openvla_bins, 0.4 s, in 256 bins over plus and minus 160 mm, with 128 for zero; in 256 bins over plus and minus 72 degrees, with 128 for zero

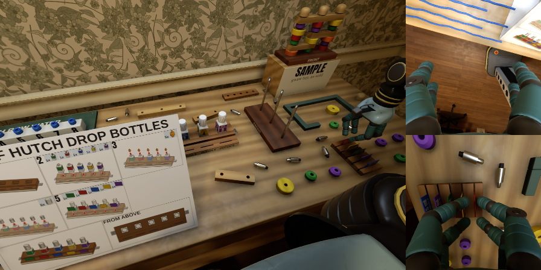R 500 -3 610, -2 68 74, -28 -71 64, 10, tips 18 -13 131, 19 13 131, -19 13 131, -19 -13 131. L -488 221 176, 0 67 74, 86 -37 34, 112, tips 19 66 131, 19 -66 131, -19 -66 131, -19 66 131. Base. Head -30 48. Camera 521, 0 -67 -74

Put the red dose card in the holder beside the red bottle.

127 128 128 128 128 128 24 128 128 128 128 128 128 128 128 128 128 128 128 128 128 128 128 128 128 255 128 128 128 128 128 128 128 128 128 128 128 128 128 128 128 128 128
